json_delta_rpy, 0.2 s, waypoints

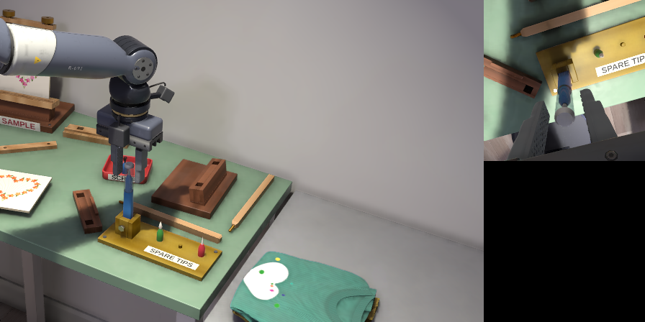R 610 -246 152, 0 0 -100, 3 -100 0, 36. Camera -284 -845 850, 79 33 -52, 44 -89 11

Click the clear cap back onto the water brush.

{"arm": {"position": {"x": -0.2, "y": 0.2, "z": 26.1}}}
